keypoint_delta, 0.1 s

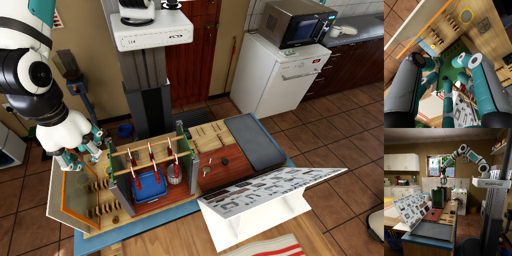R -267 427 261, 0 100 3, 96 -1 28, 35, tips 0 -26 147, 24 -8 147, 15 21 147, -15 21 147, -24 -8 146. Base. Camera 757, 3 76 65, 100 -4 0

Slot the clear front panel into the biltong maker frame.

R482501497500500484497500514t500500500i500500500m500500500r500500500l500500500 B500500500
